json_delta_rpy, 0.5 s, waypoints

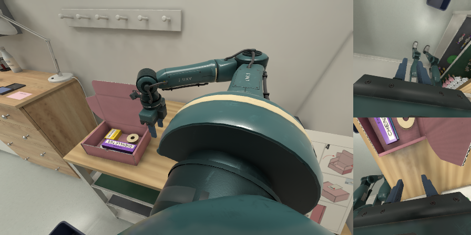R 299 -414 1025, -3 -6 -100, 7 -100 6, 48. L 438 273 1030, -24 -3 -97, 8 -100 1, 26. Base. Head -66 39. Camera 64 -78 1411, 32 -71 -63, -91 -41 0

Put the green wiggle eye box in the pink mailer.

{"right": {"position": {"x": -152.9, "y": -109.4, "z": -27.3}, "rotation": {"roll": -0.8, "pitch": 10.8, "yaw": -2.3}}, "left": {"position": {"x": 0.0, "y": -0.1, "z": 0.2}}, "base": {"forward": 0.1, "left": 0.1, "turn_left": 0.0}}
